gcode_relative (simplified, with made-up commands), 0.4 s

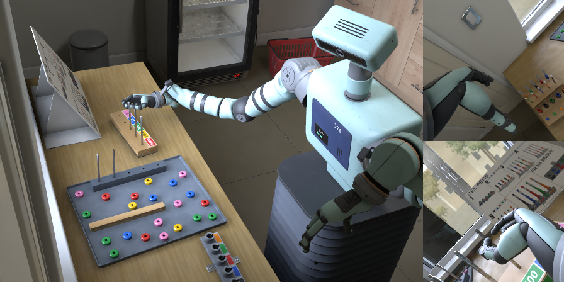R 527 -563 118, 66 75 7, 75 -66 -1, 6, tips 18 25 91, 15 51 92, 5 37 55. L 404 389 426, 0 0 -100, -100 0 0, 81, tips 13 10 103, 18 -89 104, 3 -90 105. Base. Camera 889 870 1137, -34 -71 -62, -92 39 6

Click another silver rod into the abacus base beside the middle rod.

T1 G91 G1 X-43.5 Y44.7 Z24.3 A0.3 B-0.7 C-6.2 S10.4
T1 M100 (thumb) -0.9 2.7 -0.4
T1 M100 (middle) 0.0 0.1 4.5
T2 G91 G1 X-0.7 Y-0.6 Z0.5
